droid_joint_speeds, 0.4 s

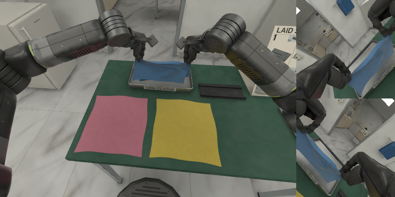R joints 73 32 -57 100 42 -80 40, 586 -107 172, 19 0 -98, 95 26 18, 0, tips 16 36 123, 24 45 124, 6 44 123, -10 43 56, -22 42 51. L joints 89 35 -79 99 50 -70 52, 590 93 173, 19 0 -98, -95 26 -19, 0, tips 18 -30 123, 22 -44 123, 5 -41 122, -10 -43 56, -22 -42 51. Torso joints 282. Base. Head 6 49. Camera 95 8 516, 62 6 -78, 10 -100 0

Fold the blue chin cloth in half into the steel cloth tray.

[-0.09, -0.04, -0.04, -0.17, -0.13, 0.22, -0.06, 1.00, 0.000, 0.000, 0.000, 0.000, 0.000, 0.000, 0.000, 0.000, 0.000, 0.000, 0.000, 0.000, 0.000, 0.000, 0.000, -0.11, -0.06, -0.04, -0.18, -0.15, 0.17, -0.04, 1.00, 0.000, 0.000, 0.000, 0.000, 0.000, 0.000, 0.000, 0.000, 0.000, 0.000, 0.000, 0.000, 0.000, 0.000, 0.000, 0.000, 0.000, 0.000, 0.000, 0.00, 0.00]
